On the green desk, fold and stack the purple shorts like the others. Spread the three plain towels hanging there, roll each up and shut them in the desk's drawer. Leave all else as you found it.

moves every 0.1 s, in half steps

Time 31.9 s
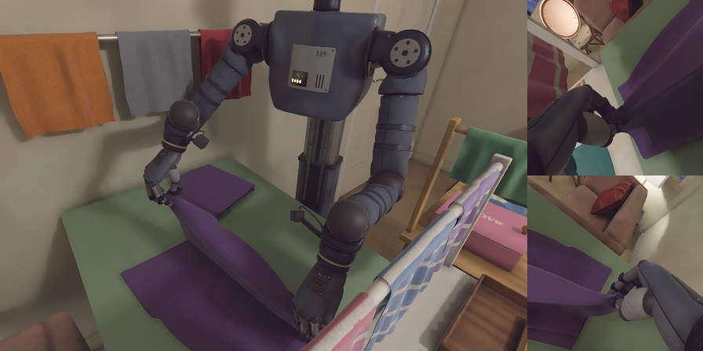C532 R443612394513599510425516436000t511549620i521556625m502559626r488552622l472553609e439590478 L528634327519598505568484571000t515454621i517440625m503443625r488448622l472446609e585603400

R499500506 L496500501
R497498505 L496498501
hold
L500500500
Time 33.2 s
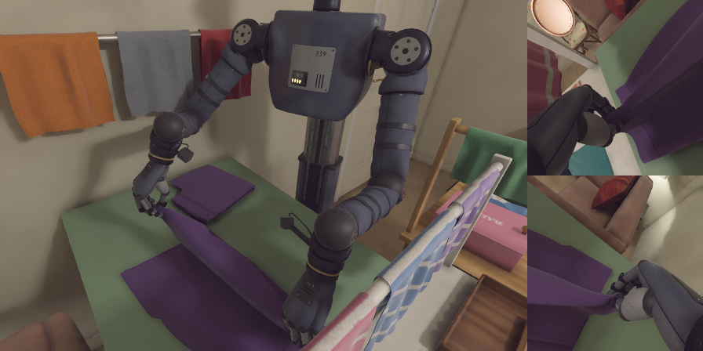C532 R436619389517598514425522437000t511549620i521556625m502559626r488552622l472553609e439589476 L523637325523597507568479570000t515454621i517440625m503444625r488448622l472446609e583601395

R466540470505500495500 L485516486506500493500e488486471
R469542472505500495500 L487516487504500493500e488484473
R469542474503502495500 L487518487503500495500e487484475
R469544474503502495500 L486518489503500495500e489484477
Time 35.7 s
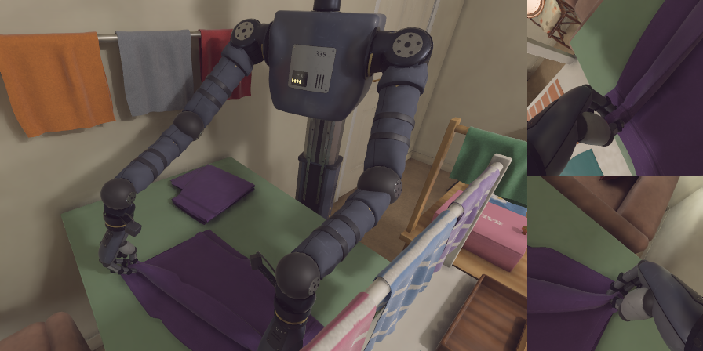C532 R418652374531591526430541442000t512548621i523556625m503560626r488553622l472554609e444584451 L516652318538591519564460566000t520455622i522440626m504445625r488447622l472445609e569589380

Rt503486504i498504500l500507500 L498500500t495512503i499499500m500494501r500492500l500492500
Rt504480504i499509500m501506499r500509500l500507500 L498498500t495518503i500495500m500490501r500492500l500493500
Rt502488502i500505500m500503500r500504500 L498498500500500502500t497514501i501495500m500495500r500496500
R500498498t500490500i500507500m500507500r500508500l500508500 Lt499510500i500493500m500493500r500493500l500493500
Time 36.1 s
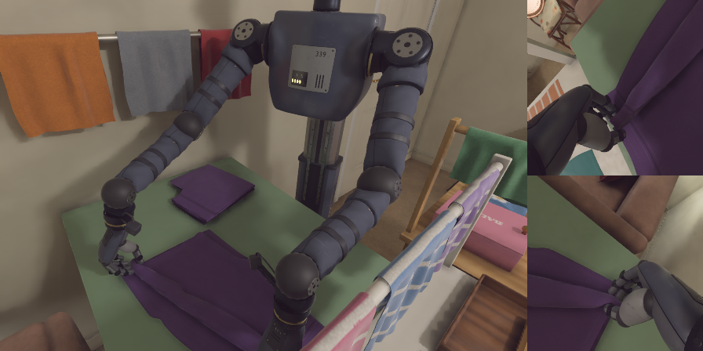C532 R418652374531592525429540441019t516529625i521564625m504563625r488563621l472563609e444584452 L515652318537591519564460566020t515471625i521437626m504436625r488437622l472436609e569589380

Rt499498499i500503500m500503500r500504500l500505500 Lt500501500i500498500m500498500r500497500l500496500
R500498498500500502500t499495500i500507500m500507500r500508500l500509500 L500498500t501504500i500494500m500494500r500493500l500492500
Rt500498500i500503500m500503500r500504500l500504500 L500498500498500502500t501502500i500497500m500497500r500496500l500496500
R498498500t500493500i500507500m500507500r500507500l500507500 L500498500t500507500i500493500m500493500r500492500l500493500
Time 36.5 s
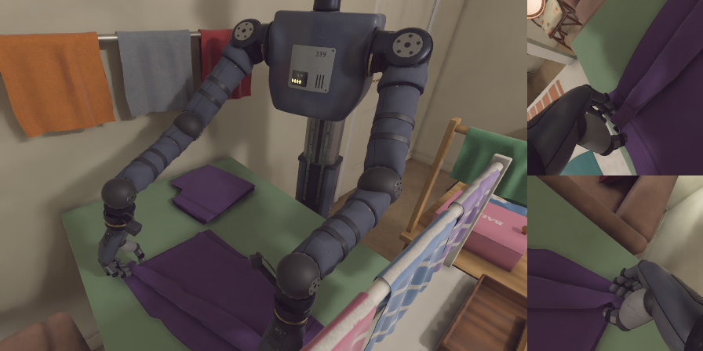C532 R417652373530592525429539441030t515525624i521570625m504569625r488570621l472572609e444584452 L515651318537591518564461566030t515476624i521431625m504431625r488430622l472428609e570589380

Rt500497500i500503500m500503500r500503500l500503500 L500498500t500503500i500497500m500497500r500497500l500497500
R500498500t500492500i500507500m500507500r500507500l500507500 Lt500507500i500493500m500493500r500493500l500493500
R500498500498500502500t500496500i500503500m500503500r500503500l500503500 L500498500t500503500i500497500m500497500r500498500l500497500
Rt500492500i500507500m500508500r500507500l500507500 Lt500508500i500492500m500492500r500493500l500493500
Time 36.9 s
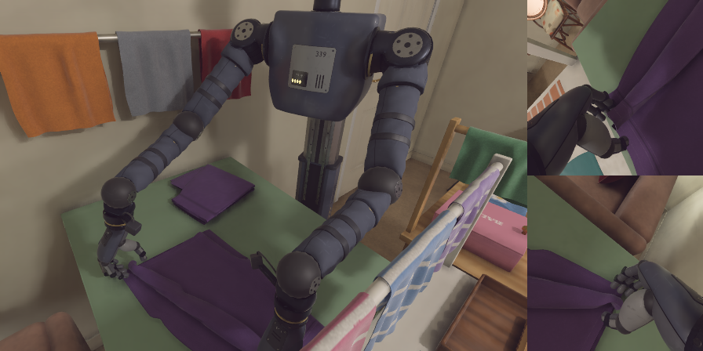C532 R417651373529592525429538441043t515518624i521576625m504576625r488577621l472578610e444584452 L515651318537591518564461566043t515482624i521424626m504424625r488424622l472422610e570589380

R500498502t500497500i500503500m500503500r500503500l500503500 L500498500t500503500i500497500m500498500r500497500l500498500
R500496500t500492500i500508500m500508500r500508500l501506500 L500498500500500502500t500508500i500492500m500492500r500492500l501496500
R500496500t500497500i500503500m500503500r500503500l500503500 L500496500t500503500i500498500m500497500r500497500l500497500
R500496500t500492500i500507500m500508500r500507500l501505500 Lt500508500i500493500m500492500r500492500l501494500
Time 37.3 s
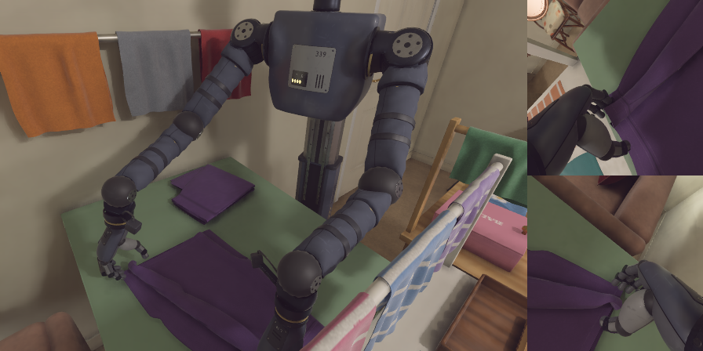C532 R417651373529593524429538441057t515511624i521583625m504583625r487583621l473585610e444584452 L515651318536592518565462566057t515489625i521417626m504417625r488417622l472417610e570590380

R500496500500500502500t500497500i500503500m500503500r500503500l500503500 L500496500498500502500t500503500i500497500m500497500r500497500l500495500
R500492500497500505500t500494500i500506500m500506500r500506500l501504499 L500492502495500503500t500507500i500493500m500494500r500494500l501496499
R502488502494500507500m500503500l500504499 L502488502493500505500t500504500i500496500l500496499
R503482503492500506500t500494500i500505500m500505500r500505500l500506498 L502482502492500506500t500506500i500495500m500495500r500495500l500495498
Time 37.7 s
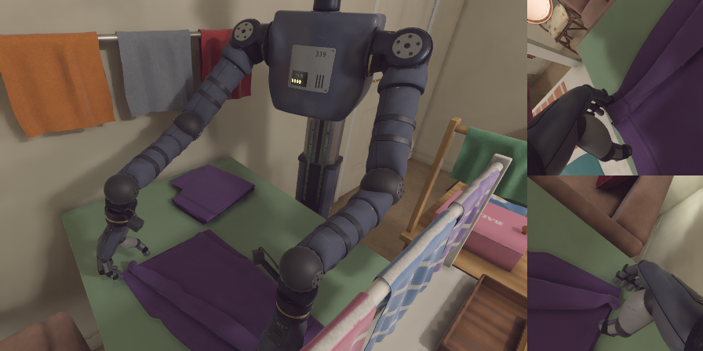C532 R417649373526594522428534440068t515505624i521589625m504589625r487589622l473589609e443585455 L515649318534593514565466567069t515495625i521411626m504411625r488411622l473412609e572591382

R502476500492500508500 L499478504492500508500t500504500i500496500m500496500r500495500l499493498e526506502
R502472502494500509500t500496500i500504500m500505500r500504500l500504498 L499474506492500508500t500504500i500496500m500496500l499495498e532502495
R502470502494498509500m500503500 L499470506492498508500r500497500e529504498
R508468502490490510500 L502468511491496512500e530514513
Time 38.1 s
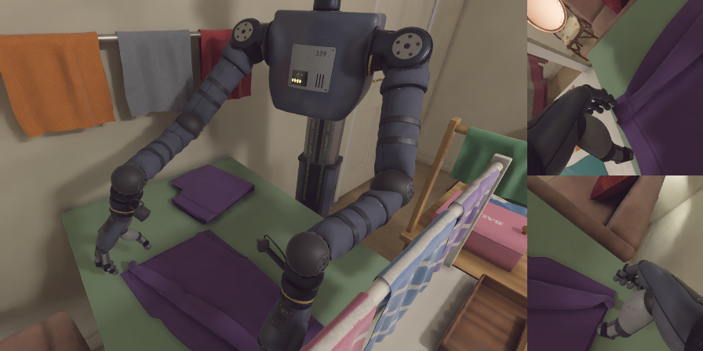C532 R417643373519597517426526438078t514500624i521593625m504594625r487594622l473593608e442586460 L515643319528596508567474570078t514500625i521406626m504407625r488406622l472405607e579592382

R514464503485482513500l499503499 L504464519490496516500e538522523
R521456507484478515500 L507456530490494518500
R527450508484478515500 L512450538487492520500
R533446508482478514500 L514446544487492520500
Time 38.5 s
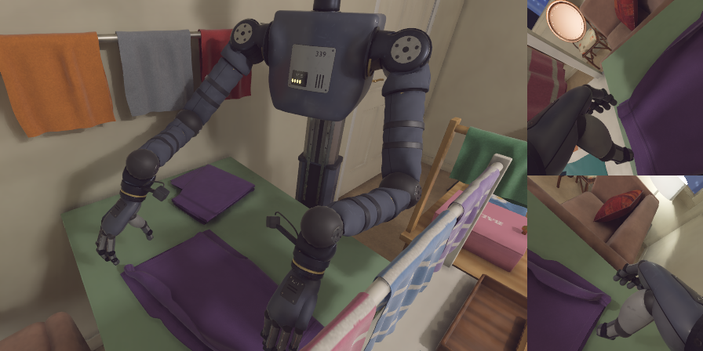C532 R421634374507600507434510425079t514500624i521594625m504594625r487594622l472595607e439588469 L516634324514599500566490574079t514500625i521406626m504406625r488405622l472405607e588598389

R534448506485478513500 L514448544490494518500
R522468503492486506500 L508468528493496511500
R506492501498496502500
hold
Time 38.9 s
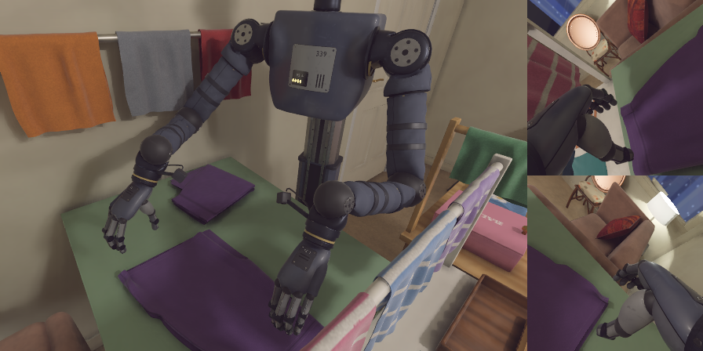C532 R426626375500600500442500418079t514500624i521594625m504594625r487594622l472596607e438588475 L517626331505600495564501577079t514500625i521406626m504406625r488405622l472405607e594601395

hold
hold
hold
R502496500 L502498502
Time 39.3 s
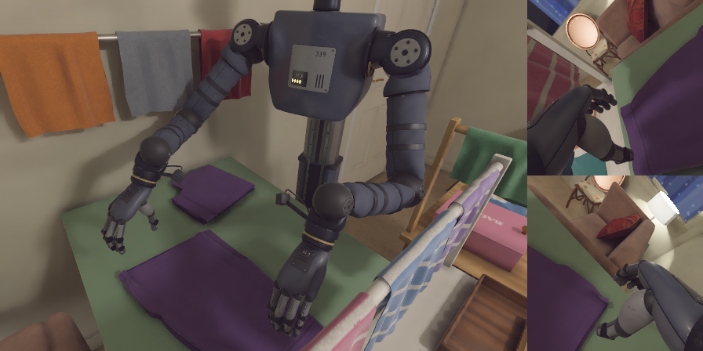C532 R425627374500600500442500418079t514500624i521594625m504594625r487594622l472596607e438588475 L517627330505600495564500577079t514500625i521406626m504406625r488405622l472405607e594601394

R502496498
hold
hold
hold
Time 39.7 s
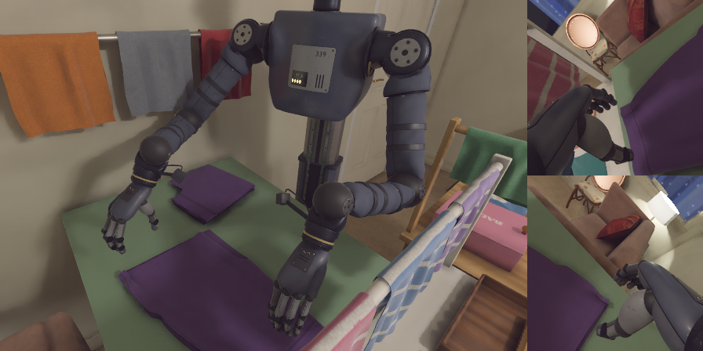C532 R426626374500600500442500418079t514500624i521594625m504594625r487594622l472596607e438588475 L517627330505600496564500577079t514500625i521406626m504406625r488405622l472405607e594601394

R512508491500486500500t501501500i500499500l500499500 L492508519500488502500t501501500i500499500r500501500
R521516478500472502500t501500500r500499500l500498501 L481516537501476504500t501495501i500502500m500502500r500502500l500501501
R525518473500466502500t501506500i500497500m500498500 L475520546501470504500t500498500
R525520473500466502500t500502500i500498500m500497500r500498500 L476520544500470502500t500491501i500504501m500502500r500502500l501502501e475514535
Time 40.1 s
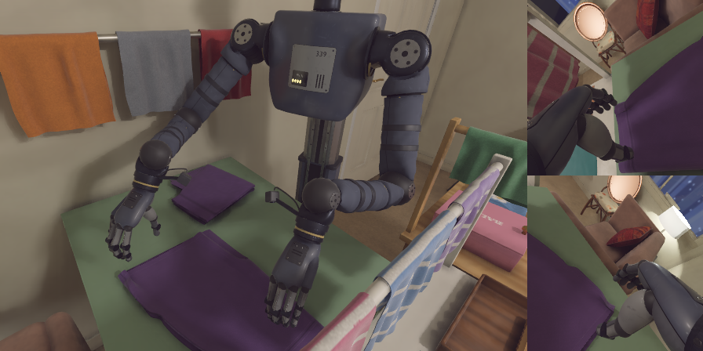C532 R429629370499600500457500410076t515501625i521592625m504594625r487594622l472594607e438588473 L514629337503600497552501586075t515498625i521408626m504408625r488407622l472406607e590604401

R525520473500468502500t500508500i500495500 L476520544500470502500t500501499i500501500e485508521
R525518473500468502500t499500500i500499500m500498500r500498500l500499501 L476518542501470504500t500495500i500503500m500502500r500502500e486506515
R525518473500466502500t500499500 L478520542501472504500t501484500i500509500m500506500e484504515
R525518473500466502500t500498500i500501500m500499500r500498500l500499501 L478520542501472504500t500501500i500498500m500501500r500502500l500501500e482502514
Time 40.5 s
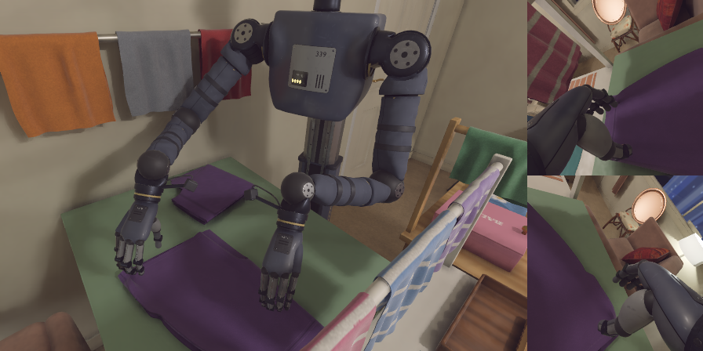C532 R435634364497600500482499402070t515505625i521590625m504591625r487592621l472592608e437586468 L509634346501600497531502595064t515491625i521412626m504410625r488409622l473407608e587605406

R527518473500468502500m500499500 L476518544501470504500t500497500i500501500m500502500e481502512
R527518473498468502500r500498500l500498501 L476518544501470504500t499508499i500498499m500499500r500502500l500502501e477502509
R525518473498466502500t500505500i500497500m500498500 L478518542501470504500l500502501e475502509
R525518473500466502500t500502500i500498500m500498500r500498500l500499500 L478518542501472504500t500504499i500500499m500501500r500502500e473500510
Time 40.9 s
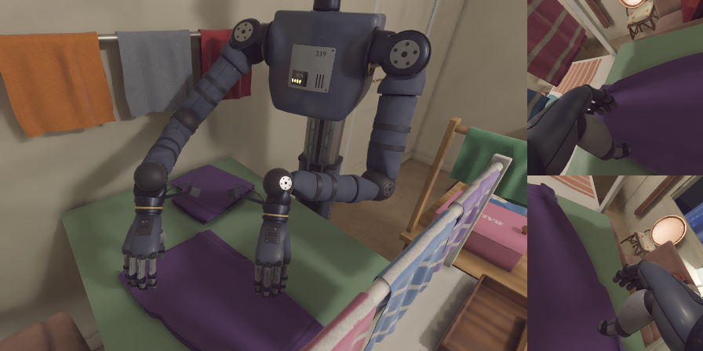C532 R441638358496600498508499400069t515505625i521589625m504590625r487590621l472590609e438584462 L503638356498600498508502600066t515493625i521412625m504411625r488411622l473409609e582606408

R525516473500468502500t500508500i500495500m500497500 L478518542499472504500e466502521
R526518475500468502500t500500499i500499500r500498500 L476520542501470504500i500501500r500502500l500501500e460504532
R524518475500468502500t500504500i500497500 L476520544501470504500t500499500m500501500e459502536
R525518473500466502500t500498500i499500500m500499500r500498500l500499500 L478518544502472502500t500498500i500502500l500501500e461498526
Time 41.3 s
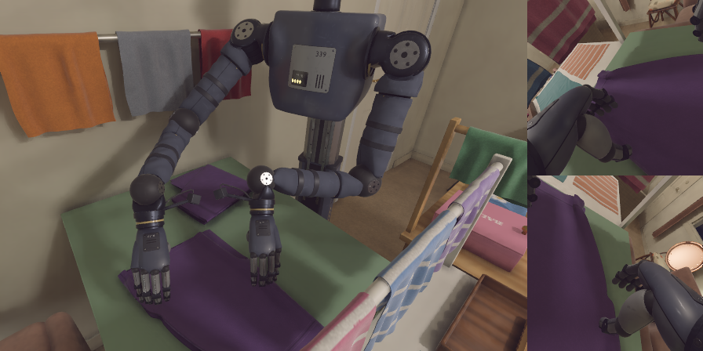C532 R446642352495600497533499405062t515509624i521586625m504587625r488588621l472589609e441582453 L498642366495600497485502599066t515494624i521413625m504412625r488413622l473411609e574606414

R525520473500466502500i499500500r500499500 L478518544502472502500t500494500i500504500m500501500e464494512
R524518475500470502500i500501500 L479518538501472504500t500499500i500501500m500501500e469492499
R514510485500482500500 L486512524e487490468
R505502495500494500500 L496502507500496500500e505486435
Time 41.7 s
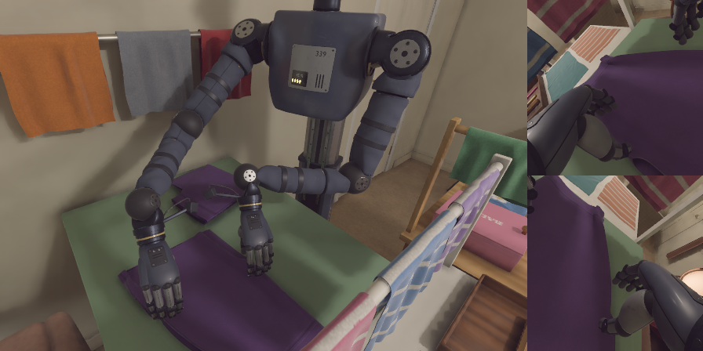C532 R451646347495600496552499415063t515508624i521586625m504586625r488587621l472588609e446580444 L493646374493600497468501595062t515492624i521415625m504413625r488413622l473411609e568605413

Le508480422
L500500498502500500500e506474421
Le501468424
Le496464427
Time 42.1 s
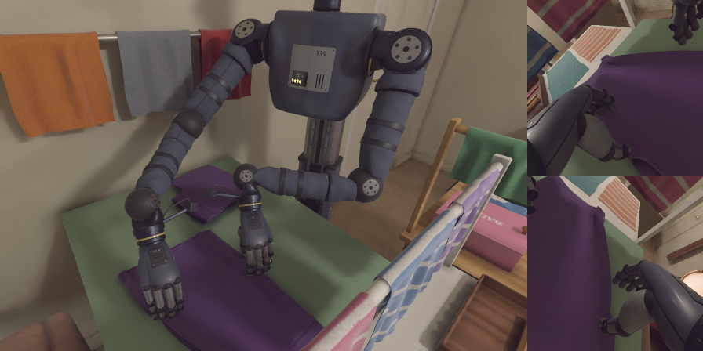C532 R451645346495600496552499415063t515508624i521586625m504586625r488587621l472588609e446580444 L493646374493600496467501594063t515492624i521415625m504414625r488413622l473411609e569599397

Le491460430
Le488456434
Le483452439
Le480450444
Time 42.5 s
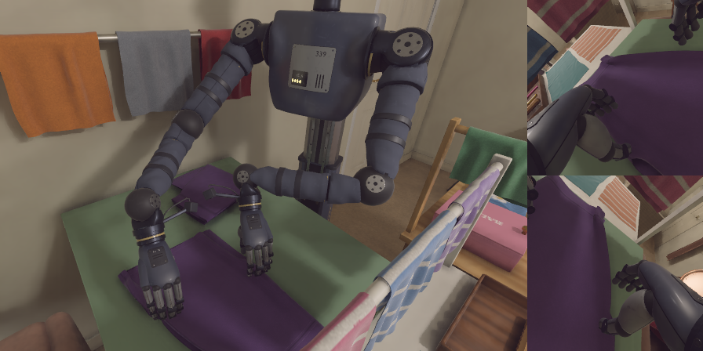C532 R451645346495600496552499415063t515508624i521586625m504586625r488587621l472588609e445580444 L494646374493600496467501594063t515492624i521415625m504414625r488413622l473411609e567590382

R503504497500494500500t500501500i500499500m500499500r500499500l500499500 L496502507502496500500t500499500i500501500m500502500r500502500l500501500e472456461
R514512485500482502500 L488508524502484502500e462480495
R519512480500476502500m500499500 L482512533502478502500m500501500e462502522
R513506489 L491508521
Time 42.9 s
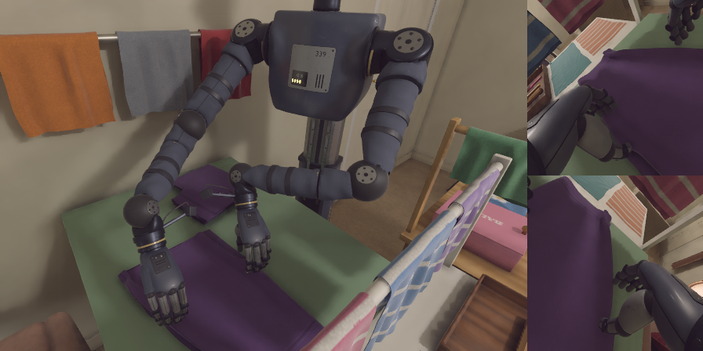C532 R453647344495600496561500421061t515509624i521585625m504586625r488586621l472587609e449578438 L491648378492600496458500591061t515492624i521415625m504415625r488415622l473413609e560585380

R503500497500496500500 L499502506500496500500
hold
hold
hold
hold
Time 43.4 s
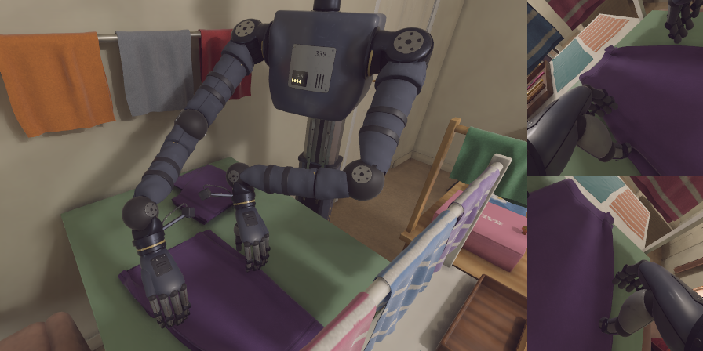C532 R453647343495600495563500422061t515509624i521585625m504585625r488586621l472587609e450578437 L491648379492600496456500590061t515492624i521415625m504415625r488415622l473413609e559585380

R500502502 L498500498
hold
L498500498
R500500500
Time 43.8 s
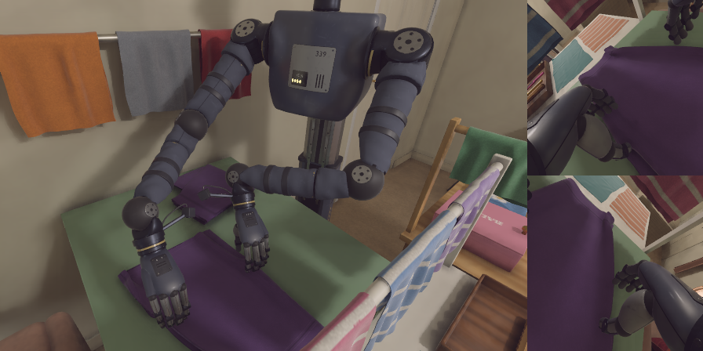C532 R453648344495600495563500422061t515509624i521585625m504585625r488586621l472587609e450578437 L491648378492600496456500590061t515492624i521415625m504415625r488415622l473413609e559585380

hold
hold
R500514500 L498514498
R500532500 L493530494500500498500
R500536498 L494534492
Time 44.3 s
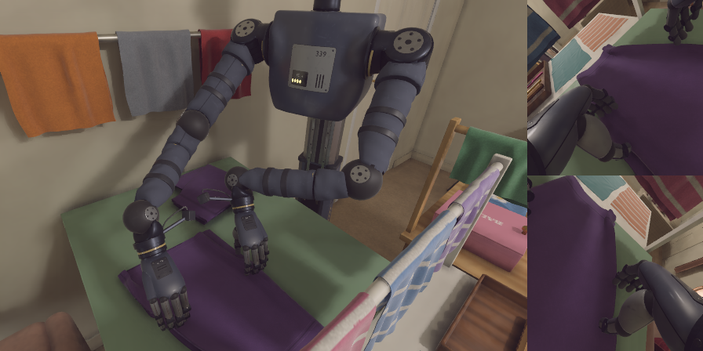C532 R453651344495600496563500422061t515509624i521585625m504585625r488586621l472587609e452578436 L490651377493600496456500590061t515492624i521415625m504415625r488415622l473413609e558586382

R498530498 L495530495502500498500
R498522500 L498524498
R500516500 L500518500
R502512500 L500512502
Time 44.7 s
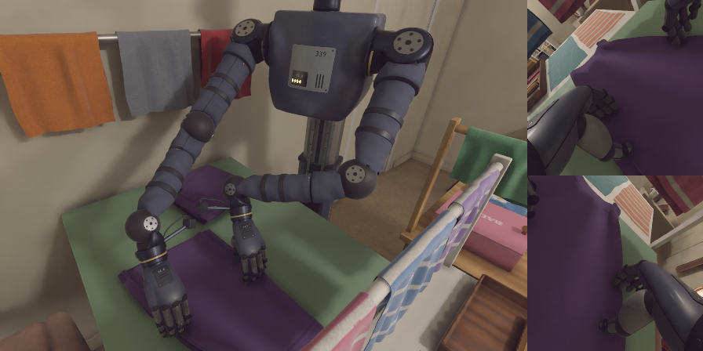C532 R453657343495600495563500422061t515509624i521585625m504585625r488586621l472587609e456577432 L489657376494600497456500590061t515492624i521415625m504415625r488415622l473413609e557587384

R502508500 L500508502
R500504500
hold
Rt500499500
Lm500501500
Rt500502500i500498500m500499500r500498500l500498500 L500502500t500498500i500502500m500503500r500502500l500502500
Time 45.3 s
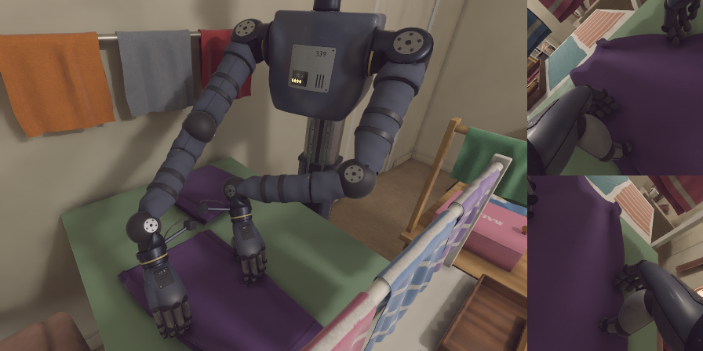C532 R453658343495600495563500422061t515509624i521585625m504584625r488586621l472587609e457577431 L489658377494600497456500590061t515491624i521415625m504415625r488415622l473413609e556587384

Rt500508500i500496500m500498500r500493500l500494500 Lt500492500i500504500m500502500r500506500l500506500
Rt501517499i500491500m500496500 Lt501483499i500509500m500504500
R500502500t501523497i500488499m500494499r500495500l500496500 Lt501478497i500511499m500506499r500505500l500504500
Rt501515497m500493499r500495500l500495500 Lt501486498m500507499r500505500l500504500
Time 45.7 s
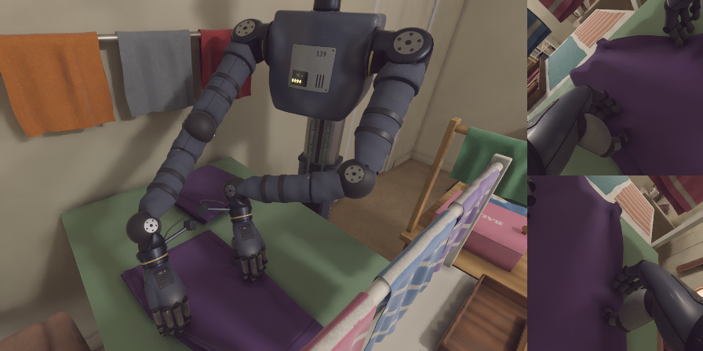C532 R453658343495600495563500422035t516527623i521576625m504579624r488579622l472581609e457576431 L490658377494600497456500590036t516473623i521425625m504419625r488421622l473419609e556587384

Rt500506499i500493499m500493500r500493500l500493500 L500502500500500500500t500495500i500505500m500507500r500507500l500507500
Rm500495500r500492500l500492500 Li500503500m500506500r500507500l500507500
Rt500497501i500499500m500498500r500496500l500497500 Lt500503501i500500501m500504501r500504500l500503500
Rt500491502i500503501m500502501r500503500l500503500 Lt499508501i500496501m500500501r500498500l500497500
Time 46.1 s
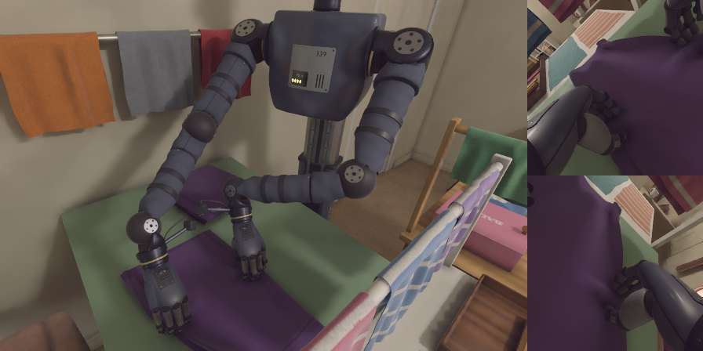C532 R453658343495600495563500422030t516528623i521572625m504574624r488571622l472573609e457576431 L490658376494600497456500590033t516473624i521428625m504423625r488427622l473426609e556587384

Rt499487502i500506501m500505501r500508500l500507500 Lt499512501i500493501m500498501r500494500l500493500
Rt499488501i500506501m500505501l500507500 Lt499511501m500498500
Rt500490500i500506500m500504500 Lt500509500i500495500m500498500r500496499
Rt500493500m500503500 Lt500506500
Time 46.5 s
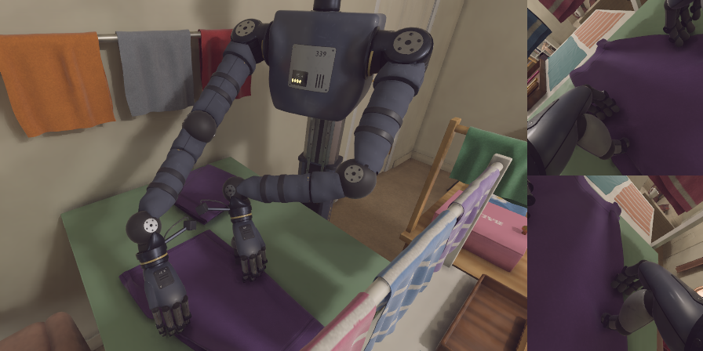C532 R453658343495600495563500422048t515515624i521578625m504578625r488579622l472581609e457576431 L489658377494600497456500590048t515485624i521422626m504422625r488421621l473419609e556587384

Rt500494500i500504500 Lt500505500i500497499
Rt500499500i501500500m500499500r500498500l500498500 L500502500t500500501i500501499m500501500r500502500l500502500
Rt501509500i500496500r500495500l500494500 Lt501491500i500504500r500506500l500506500
Rt502522497i500490499m500495499 Lt501479497i500510499m500504499
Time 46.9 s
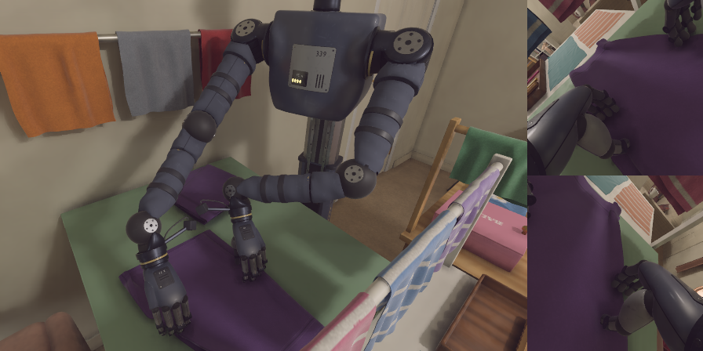C532 R453658343495600495563500422045t515517624i521577625m504578625r488576622l472577609e457576431 L489658377494600497456500590045t515483625i521423625m504422625r488424621l473423609e556587384

Rt503533492i499484497m500492498 Lt502469492i499515498m500508499
Rt502527492i500485497m500491498r500496500l500497500 Li500514498m500509499r500505500l500503500
Rt501512497i500491499m500493500r500494500l500495500 Lt501490497i500508499m500508499r500506500l500505500
Rt499498502i500498500r500493500l500494500 Lt500502502i500502500m500505500r500507500l500506500
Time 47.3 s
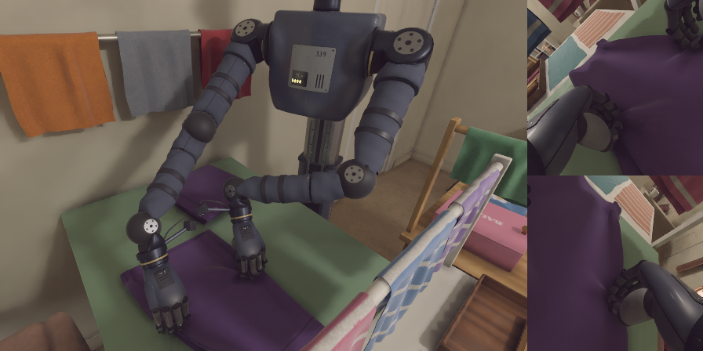C532 R453658343495600496563500422005t517545618i521562623m504568624r488570622l472572609e457576431 L490658376494600497456500590009t517458619i521437623m504431624r488430621l472428609e556587385

Rt499491504i500502501m500499501r500496500l500497500 Lt499507503i500499500m500502500r500503500l500503500
Rt498485505i500506502m500502501r500502500l500501500 Lt499513504i500495501m500498501r499499500l500498500
Rt499481504i500509502m500505501r500505500l500505500 Lt499517504i500491502m500496501r499495500l500495500
Rt499484503i500509502r500505500 Lt499515503l500495500
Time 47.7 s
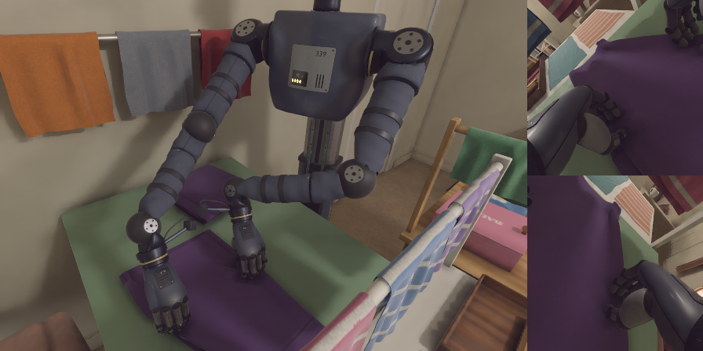C532 R453658343495600495563500422026t515528623i521568625m504571625r488571622l472573609e457576431 L489658377494600497456500590028t516473624i521431625m504429625r487429621l472427609e556587385

Rt499487502i500508501 Lt499510501i500495501m500497501r500496500
Rt499491501i501506501 Lt499507500m500497501
Lt500505500i500498500
Rt500499500i501500500m500498500r500498500l501499500 Lt500501501i501500500m500500501r500501501l500502500
